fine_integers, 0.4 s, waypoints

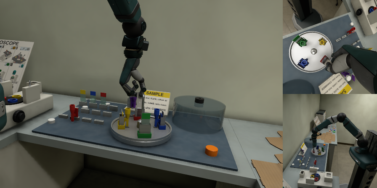R 511 -358 121, 2 -63 -78, 4 78 -63, 0, tips 18 49 116, 20 42 63, 5 46 116. Base. Camera -186 -270 313, 96 -12 -26, -10 -99 7
51113,-35813,12103,488,29280,-10302,0,1818,4872,11581,2045,4230,6331,483,4569,11647,0,0,0

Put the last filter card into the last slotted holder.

51134,-35614,10903,626,29144,-10410,0,1635,4893,11565,2121,4213,6342,483,4620,11605,-7,-1,1
